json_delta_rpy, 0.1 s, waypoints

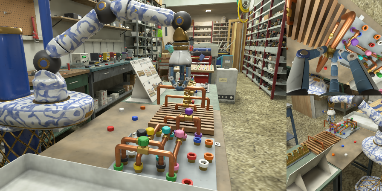R 632 89 170, 1 0 -100, 0 -100 0, 11, tips 0 -29 146, 5 3 146, -5 3 145. Base. Camera 738 -719 338, -30 92 -24, 95 31 -1

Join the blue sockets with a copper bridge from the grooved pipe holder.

{"arm": {"position": {"x": 0.1, "y": -47.3, "z": 14.1}, "rotation": {"roll": 1.0, "pitch": 0.5, "yaw": 0.6}, "grip": 0.12, "thumb": {"thumb_x": 0.0, "thumb_y": 21.1, "thumb_z": -9.1}, "index": {"index_x": -23.8, "index_y": -14.1, "index_z": -19.9}, "middle": {"middle_x": 23.8, "middle_y": -13.5, "middle_z": -19.7}}, "base": {"forward": 0.1, "left": 0.0, "turn_left": 0.0}}
